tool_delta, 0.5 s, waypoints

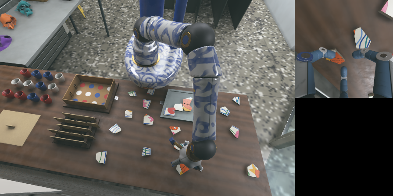R 168 715 107, -2 100 0, 93 2 36, 46, tips 0 -31 132, 27 15 132, -27 16 132. Base. Camera 753, 0 85 53, 100 0 0

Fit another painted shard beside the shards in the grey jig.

R468481511499499498501t500500500i500500500m500501500 B500500500
